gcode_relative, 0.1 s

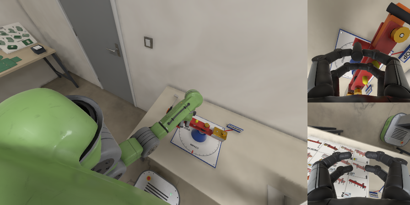R 215 -648 243, 0 0 -100, -30 95 0, 28, tips 18 -22 130, 18 22 130, -18 22 130, -18 -22 130. L 506 52 170, 1 0 -100, 94 35 1, 17, tips 18 12 131, 18 -20 130, -18 -5 129, -18 5 129. Base. Camera 97 39 854, 52 31 -79, 51 -86 0

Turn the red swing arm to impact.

T1 G91 G1 X0.0 Y0.0 Z0.0 A0.0 B0.0 C0.0 S28.4
T2 G91 G1 X-9.4 Y-5.2 Z-0.1 A0.2 B-0.3 C4.0 S1.5
